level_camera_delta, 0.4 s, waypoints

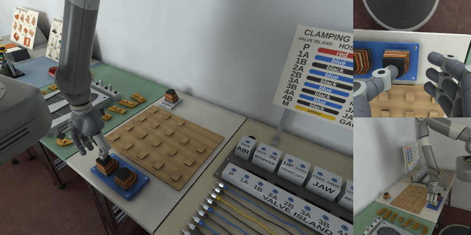R -280 553 539, 1 100 0, -80 0 61, 48, tips 0 -37 176, 30 34 178, 0 35 178, -30 34 178. Base. Camera 1451, 0 60 80, 100 -1 0

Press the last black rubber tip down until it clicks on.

R499509501500500500499t500501500i500500500m500500500r500500500 B500500500
